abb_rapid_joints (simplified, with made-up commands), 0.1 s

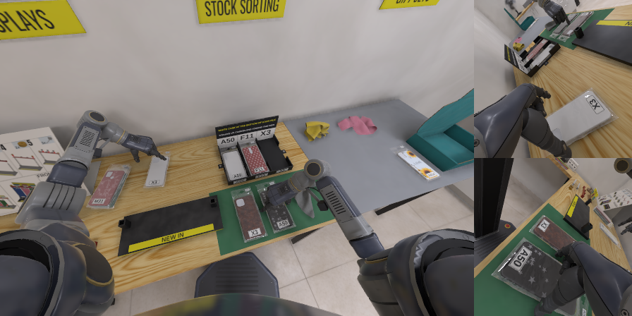R joints 72 32 -87 97 69 -94 -83, 342 -155 13, 0 0 -100, -27 96 0, 71, tips 15 -12 123, 15 104 124, 6 44 74, -10 40 66, -22 39 59. L joints 49 66 -61 37 90 -94 -102, 534 385 78, 0 -1 -100, -9 100 -1, 72, tips 15 12 123, 15 -105 124, 6 -44 74, -10 -40 66, -22 -39 59. Torso joints 603. Base. Head 0 53. Camera 108 1 656, 60 0 -80, 0 -100 0
T_ROB_R: MoveAbsJ [72.4,31.8,-87.2,96.6,68.9,-93.7,-83.2], v10, fine, tool0;
T_ROB_R: g_MoveTo 71.2;
T_ROB_R: Set_thumb [14.8,-12.2,123.0];
T_ROB_R: Set_index [14.9,104.1,124.2];
T_ROB_R: Set_middle [6.0,43.8,74.3];
T_ROB_R: Set_ring [-10.2,40.0,65.8];
T_ROB_R: Set_little [-21.6,39.0,59.5];
T_ROB_L: MoveAbsJ [49.1,66.1,-61.3,36.8,90.0,-94.3,-102.1], v10, fine, tool0;
T_ROB_L: g_MoveTo 72.0;
T_ROB_L: Set_thumb [14.5,12.4,122.8];
T_ROB_L: Set_index [14.8,-105.5,123.7];
T_ROB_L: Set_middle [6.0,-43.8,73.8];
T_ROB_L: Set_ring [-9.9,-40.4,65.8];
T_ROB_L: Set_little [-21.5,-39.4,59.4];
Set_torso [602.7];
Set_base [0.0,0.0,0.0];
Set_head [-0.1,52.9];

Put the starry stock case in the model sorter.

T_ROB_R: MoveAbsJ [72.7,31.6,-87.6,96.2,68.6,-93.3,-83.8], v30, fine, tool0;
T_ROB_R: g_MoveTo 61.7;
T_ROB_R: Set_thumb [14.8,-6.9,124.1];
T_ROB_R: Set_index [14.9,98.7,125.3];
T_ROB_R: Set_middle [6.0,43.8,74.4];
T_ROB_R: Set_ring [-10.3,39.9,65.8];
T_ROB_R: Set_little [-21.0,39.0,59.0];
T_ROB_L: MoveAbsJ [49.0,67.1,-62.8,34.9,91.2,-94.1,-103.5], v100, fine, tool0;
T_ROB_L: Set_thumb [14.8,11.7,123.1];
T_ROB_L: Set_index [14.8,-105.7,124.0];
T_ROB_L: Set_middle [6.1,-43.8,73.9];
T_ROB_L: Set_ring [-9.9,-40.4,66.0];
T_ROB_L: Set_little [-20.9,-39.4,58.7];
Set_base [-0.1,0.1,0.0];
Set_head [0.1,52.9];
